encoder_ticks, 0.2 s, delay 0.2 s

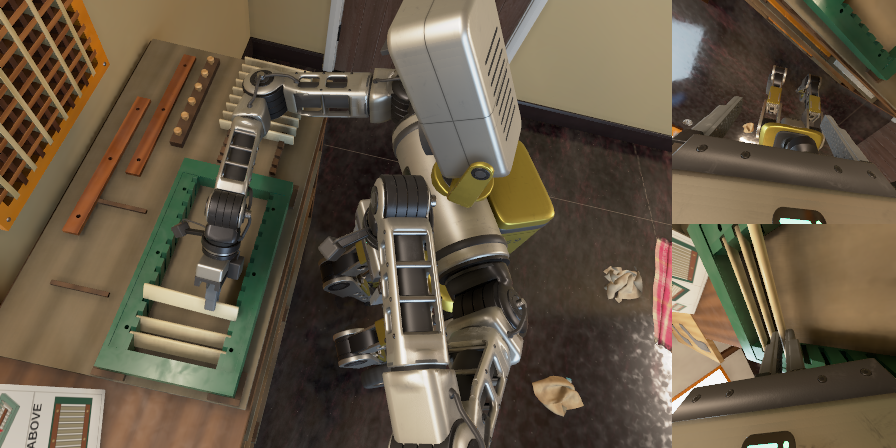R joints 77 22 -83 95 -108 59 -83, 488 58 80, 26 51 -82, -32 -76 -57, 7. L joints 127 37 -77 130 -44 96 -81, 217 103 285, 0 0 -100, 0 -100 0, 110. Torso joints 364. Base. Camera 403 340 950, -20 -42 -89, -97 20 12
2927,2300,1108,3134,822,2722,1107,7,3496,2472,1168,3528,1543,3135,1123,110,364,0,0,2048

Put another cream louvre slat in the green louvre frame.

2913,2280,1109,3088,854,2712,1060,0,3496,2472,1168,3528,1543,3135,1122,110,364,0,0,2048
